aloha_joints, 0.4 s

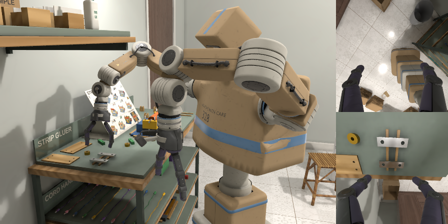R joints -44 134 25 96 -41 27 1, 448 -390 909, 16 19 -97, -74 67 1, 95, tips 0 -56 146, 0 56 147. L joints 125 27 -106 101 -84 29 -108, 392 220 995, 0 0 -100, 0 -100 0, 126, tips 0 75 146, 0 -74 147. Torso joints 443. Base. Camera 689 853 1354, -41 -88 -24, -91 42 -1
[2.187, 0.465, -1.851, 1.767, -1.465, 0.499, -1.885, 1.00, 0.000, 0.075, 0.146, 0.000, -0.074, 0.147, -0.764, 2.344, 0.443, 1.683, -0.720, 0.466, 0.010, 0.76, 0.000, -0.056, 0.146, 0.000, 0.056, 0.147, 0.443, 0.000, 0.000, 0.000]

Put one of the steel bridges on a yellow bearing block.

[2.187, 0.464, -1.852, 1.765, -1.465, 0.500, -1.887, 1.00, 0.000, 0.075, 0.146, 0.000, -0.074, 0.147, -0.777, 2.342, 0.442, 1.681, -0.705, 0.453, 0.007, 0.76, 0.000, -0.056, 0.146, 0.000, 0.056, 0.147, 0.443, 0.000, 0.000, 0.000]
